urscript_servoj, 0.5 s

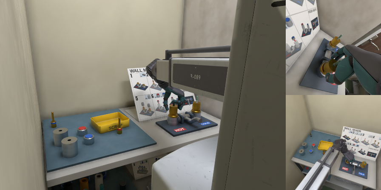R joints 6 84 112 -37 -86 95, 640 -167 101, 2 1 -100, -13 -99 -1, 51, tips 15 14 122, 24 81 123, 7 80 123, -9 32 79, -18 32 70. Torso joints 699. Base. Camera -147 353 433, 88 -39 -28, -40 -92 2
servoj([0.0970, 1.4743, 0.112, -0.6379, -1.5010, 1.6628])
rq_move(115)
set_thumb([0.015, 0.014, 0.122])
set_index([0.024, 0.081, 0.123])
set_middle([0.007, 0.080, 0.123])
set_ring([-0.009, 0.032, 0.079])
set_little([-0.018, 0.032, 0.070])
set_torso([0.699])
set_base([0.000, 0.000, 0.0000])

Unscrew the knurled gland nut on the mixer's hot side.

servoj([0.1285, 1.4856, 0.193, -0.4850, -1.9143, 2.2554])
rq_move(153)
set_thumb([0.015, 0.019, 0.122])
set_index([0.024, 0.070, 0.123])
set_middle([0.007, 0.070, 0.123])
set_ring([-0.008, 0.031, 0.078])
set_little([-0.017, 0.032, 0.071])
set_base([0.000, 0.000, 0.0001])
